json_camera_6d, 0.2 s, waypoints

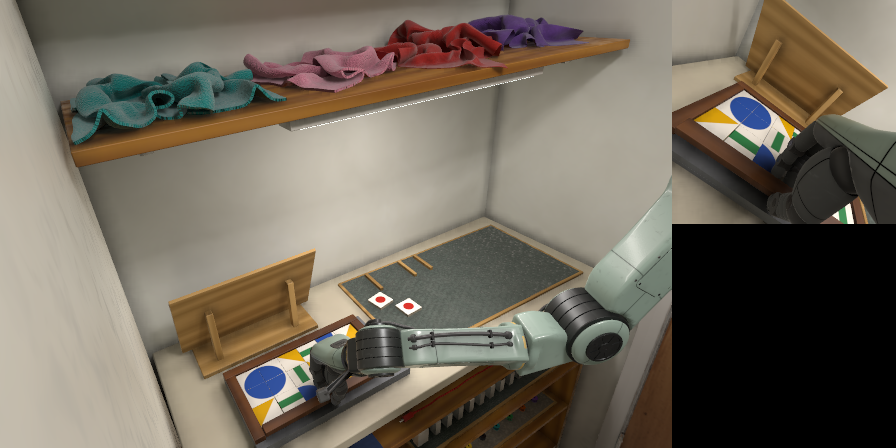R -11 340 884, 0 84 54, -51 -46 72, 16, tips 19 36 149, 31 72 150, 8 72 150, -14 51 67. Camera 769, -6 -88 -48
{"arm": {"position": [-0.011, 0.340, 0.884], "rotation": [-0.860, 0.279, -0.427, -0.510, -0.463, 0.725], "gripper": 0.016, "thumb": [0.019, 0.036, 0.149], "index": [0.031, 0.072, 0.150], "middle": [0.008, 0.072, 0.150], "ring": [-0.014, 0.051, 0.067]}}

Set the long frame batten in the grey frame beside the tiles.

{"arm": {"position": [-0.011, 0.341, 0.884], "rotation": [-0.860, 0.279, -0.428, -0.510, -0.462, 0.725], "gripper": 0.017, "thumb": [0.019, 0.036, 0.149], "index": [0.031, 0.073, 0.150], "middle": [0.008, 0.073, 0.150], "ring": [-0.014, 0.051, 0.067]}}
